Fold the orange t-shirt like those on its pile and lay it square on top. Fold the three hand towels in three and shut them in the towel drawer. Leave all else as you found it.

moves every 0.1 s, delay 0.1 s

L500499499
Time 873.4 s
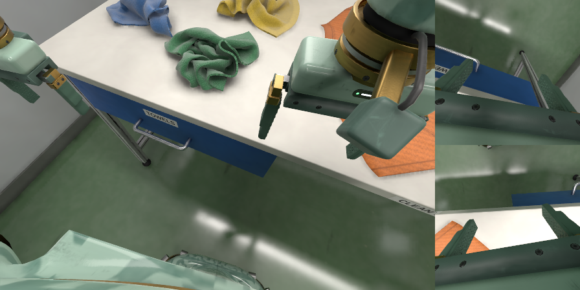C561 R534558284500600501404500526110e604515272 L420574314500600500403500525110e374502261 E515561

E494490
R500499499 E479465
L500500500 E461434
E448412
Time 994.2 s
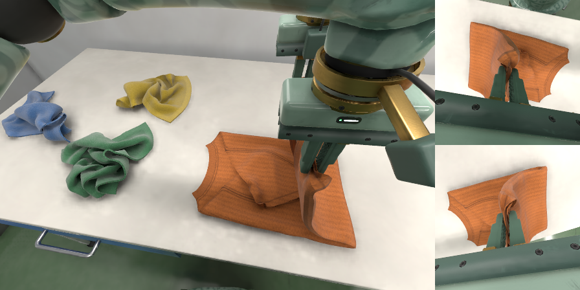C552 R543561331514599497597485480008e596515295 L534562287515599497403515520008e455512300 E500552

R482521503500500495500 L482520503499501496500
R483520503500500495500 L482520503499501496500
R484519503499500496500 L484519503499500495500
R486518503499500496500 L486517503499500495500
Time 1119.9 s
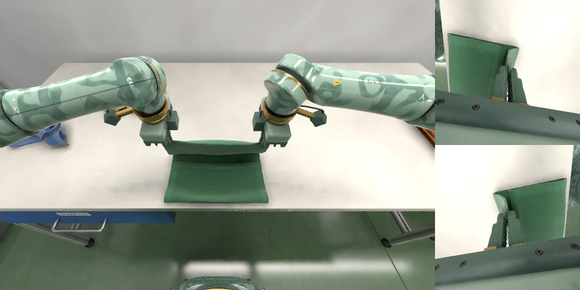C552 R534603330500599517500517401006e603547298 L467603330499599517500483599004e401555294 E500552

R501508486506500500500 L500509486506500499500
R501507487506500500500 L500509486506500499500
R500508487506500500500 L500509487506500500500
R500510487505500500500 L499509488506500500500
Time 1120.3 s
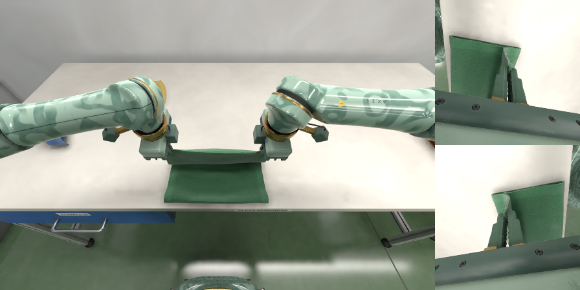C552 R535607325500597525500525403006e605550296 L467608325500597525500475597004e398559292 E500552

R500510487505500500500 L500510487505500500500
R500511487505500500500 L500512486505500500500
R501513486504500500500 L500512486505500500500
R500512486504500500500 L500512486505500500500
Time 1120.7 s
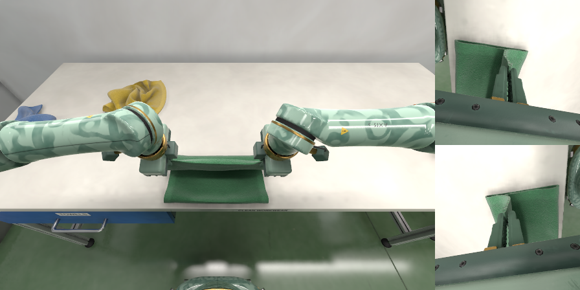C552 R535612320500595532500532405006e606554295 L467612319500595532500468595004e396563289 E500552

R500512485505500500500 L500512486505500500500
R500512486505500500500e498497502 L500512487505500500500
R500512487504500499500e494483508 L500512487504500500500
R500511488504500499500e488472513 L499512488504500500500
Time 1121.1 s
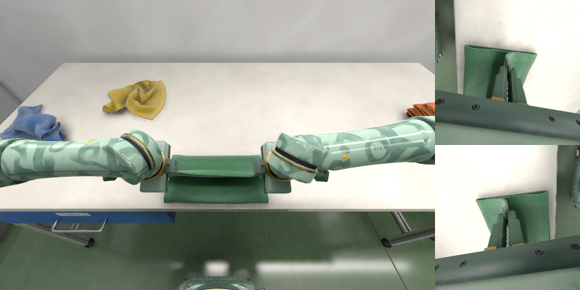C552 R534617314500592539500539408006e605552296 L467618314500592538500462592004e395568286 E500552

R501510488503500500500e485470513 L499511488504500500500
R501506492e491481508 L500510488503500500500
R501502497 L500506493502499500500
hold
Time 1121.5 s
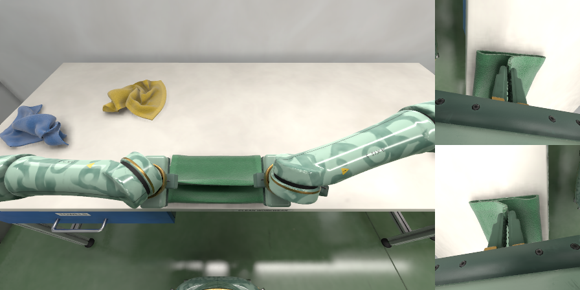C552 R535620311500591541500541409006e602544299 L467622309500591542500458591004e395572284 E500552

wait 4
L500500500
hold
hold
hold
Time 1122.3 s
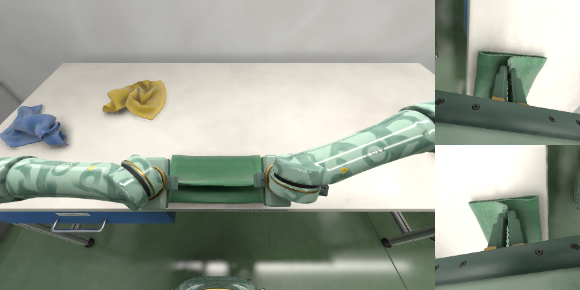C552 R535620311500591541500541409006e602544299 L467622309500591542499458591004e395572284 E500552

R500504496497500500500 L499504498497500500500
R500510492493500500500 L499508495493501500500
R500512491492500500500 L500509494491501500500
R500511492492500500500 L500508494491500500500
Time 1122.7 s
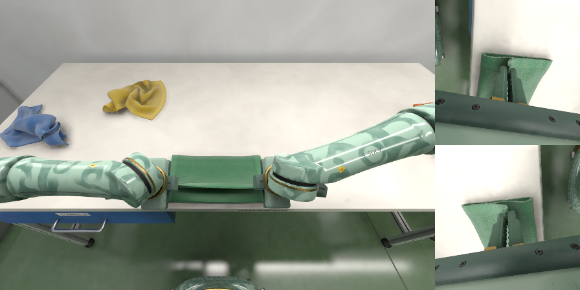C552 R535624308500594534500534406006e602547298 L467625308500594535500465594004e395572284 E500552

R500507495 L500505496494500500500
R500502498
hold
hold
R500500498499500500521 L499500498499500500522
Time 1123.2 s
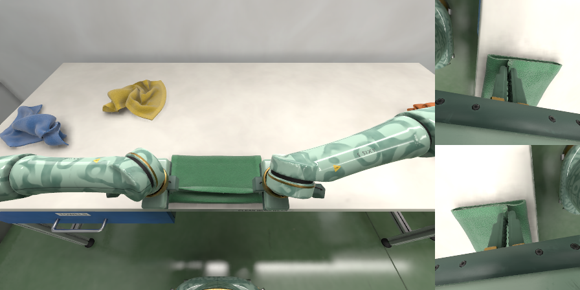C552 R535625307500595530500530405006e602548298 L467626307500595530500470595004e395572284 E500552

R501500497 L499500497
R500500496499500499500 L500500496499500500500
R500500496499500499500 L500500496
R500500497499500500500 L500500497499500500500
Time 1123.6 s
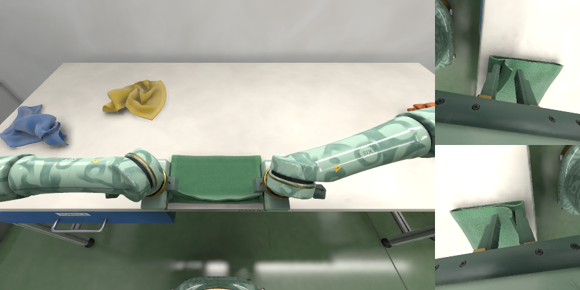C552 R535626306500596528501528404027e602548298 L467626306500596529500471596026e395572284 E500552

L500500499
hold
hold
R500500492496500500500 L500500492496500500500
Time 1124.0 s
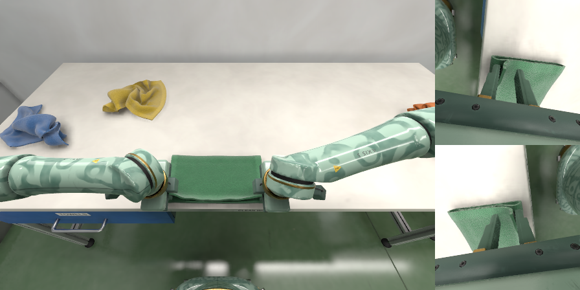C552 R535626305500596528501528404027e602548298 L467627305500596528500472596026e395571284 E500552

R500500484492500500500 L500500484492500500500
R500500480491500500500 L500500480491500501500
R500499480490500500500e500501499 L500500479490500501500
R500497477488500500500e500497500 L500498477488500500500
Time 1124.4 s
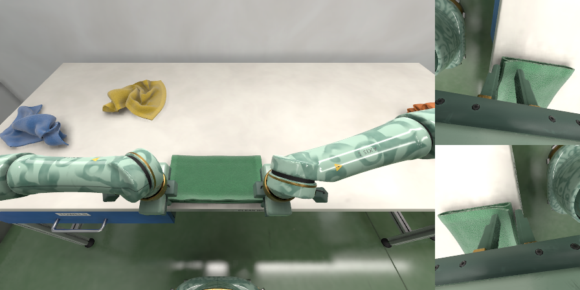C552 R535626299500599517500517401027e603549298 L467627299500598517500483598026e395570285 E500552

R501493478488500500500e503497498 L498494478488500500500
R507488487492500500500e510494494 L492488487492500500500
R514484498496500500500 L486483498496500500500
R517482504498500500500 L483482504498501500500
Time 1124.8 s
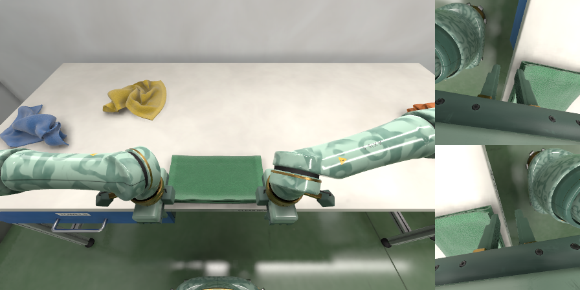C552 R537623293500600504500504400027e607546296 L465623292500600504500496600026e392566284 E500552

R517481505 L482481505
R517481505499500500500 L483481505499500500500
R518481504 L483482504
R518481505499500500500 L482481505499500501500
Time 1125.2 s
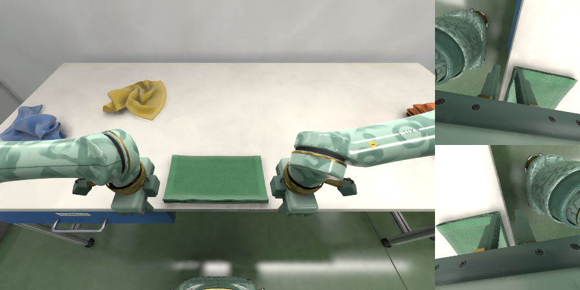C552 R544614295500600502501502400027e615541289 L458615294501600502500498600026e385559280 E500552

R517481505 L482481505
R517482505499500499500 L482482505499500501500
R516483504499500499500 L484483504499500500500
R510489503 L490489503
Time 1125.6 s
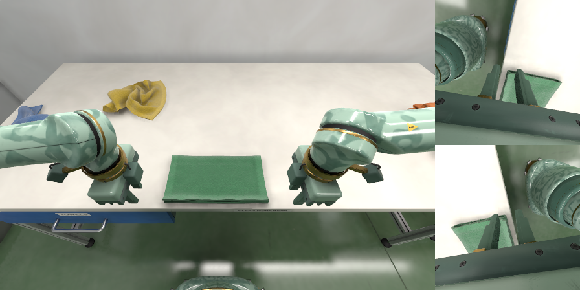C552 R552607297500600501501501400027e622536283 L450607297500600501500499600026e380553276 E500552

R504496501 L496496501
hold
hold
hold
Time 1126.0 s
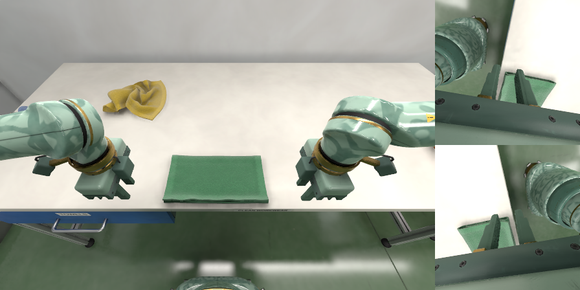C552 R553605297500600500501500400027e622535282 L448606297501600500500500600026e379552275 E500552

R500505500e502516501 L500506500e501505503
R500514500499500500500e504538501 L500515500499500500500e500511506
R500522501e504552502 L500522500e499517508
R500525501e503553502 L500523500e499519508
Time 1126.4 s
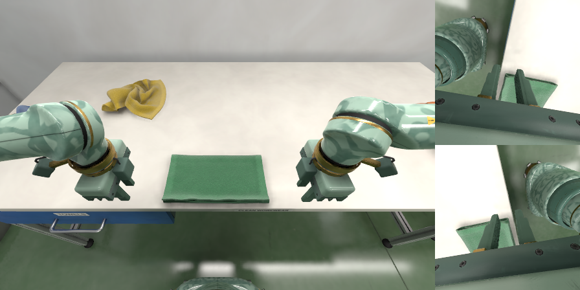C552 R554605296500600499501499400027e624544281 L448606295500600500500500600026e379552275 E500552

R500522499e502549502 L500521500e499518507
R500516499501500500500e501541501 L500516499e499513506
R500507499e500528499 L500507499501500500500
Re499514499
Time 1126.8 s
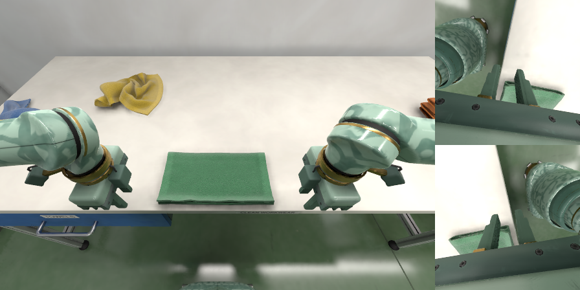C552 R554604292500600500501500400027e624552277 L448605291501600500500500600026e378549273 E500552

hold
hold
hold
B501502500
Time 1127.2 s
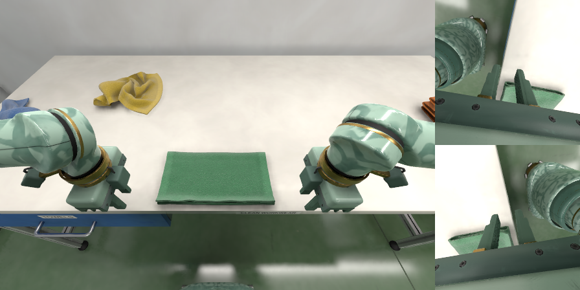C552 R554604291500600500501500400027e624553277 L448605291500600500500500600026e378548273 E500552

B503509500
B507519500
B511531499
B515541499
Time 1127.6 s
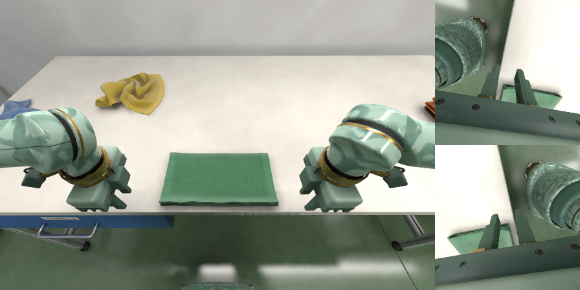C552 R553604292500600500501500400027e621553278 L448605291500600501500499600026e375548274 E500552

B518550499
B520556499
B522561499
B522562499
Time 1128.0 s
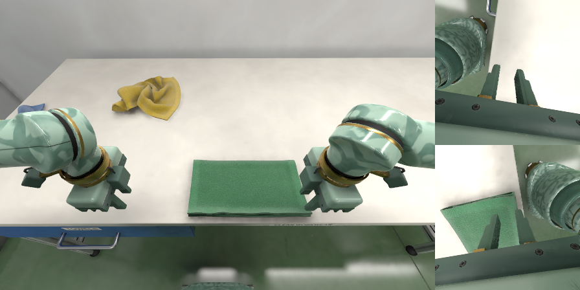C552 R553604291500600500501500400027e620553278 L448605291500600501500499600026e374548274 E500552

B521560499
B521558499
B519552499
R500500500 B515544499
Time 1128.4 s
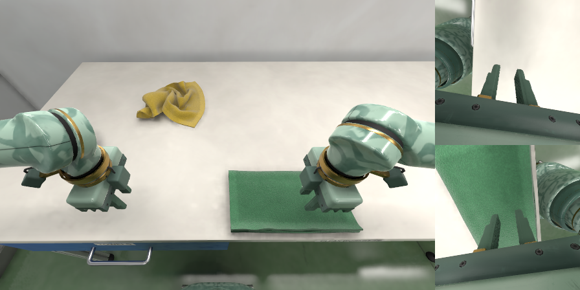C552 R554604291500600500501500400027e622553278 L448605291501600500500500600026e376548274 E500552

B512535500
B508523500
B504512500
hold
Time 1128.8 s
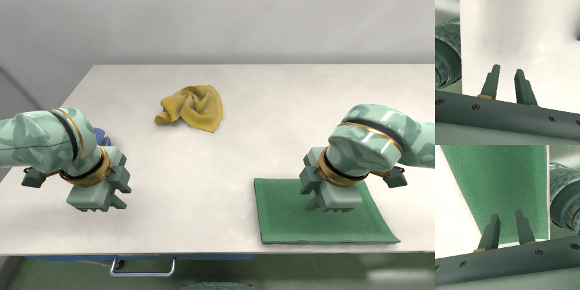C552 R554604291501600500501500400027e624553277 L448605291501600500500500600026e378548273 E500552

hold
hold
hold
L506500507500496500508
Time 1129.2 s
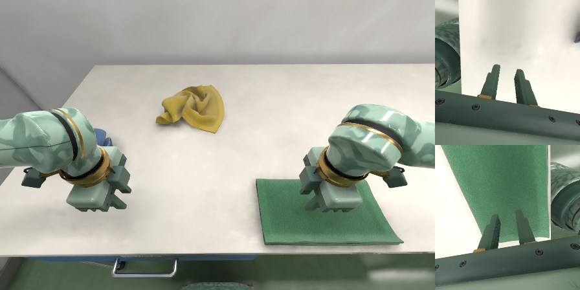C552 R553604291500600500501500400027e624553277 L448605291500600500500500600026e378548273 E500552

L512501515500492500500
L516502521500489500500
L518502524501488500500
L520501526501487500500
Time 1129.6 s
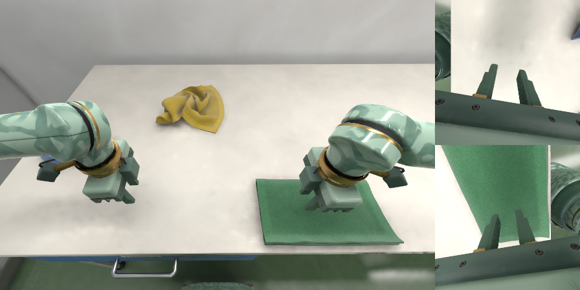C552 R553604291500600500501500400027e624553277 L453606298500600500488500599034e384549281 E500552

L522502528501486500500
L523502530501484501500
L524503532501483501500
L526502534501483500500
